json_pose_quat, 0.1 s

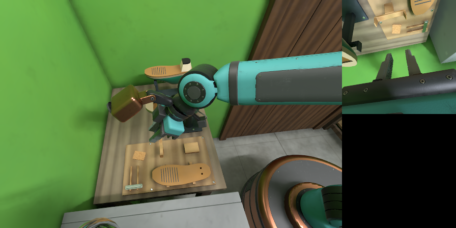R 755 -201 159, 60 6 -80, -9 100 0, 29. Camera 682 50 593, 3 -60 -80, -100 3 -6
{"arm": {"position": [0.755, -0.201, 0.159], "rotation": [0.315, -0.045, 0.948, 0.014], "gripper": 0.029}}

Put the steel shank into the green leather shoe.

{"arm": {"position": [0.792, -0.147, 0.127], "rotation": [0.319, -0.039, 0.947, 0.015], "gripper": 0.023}}
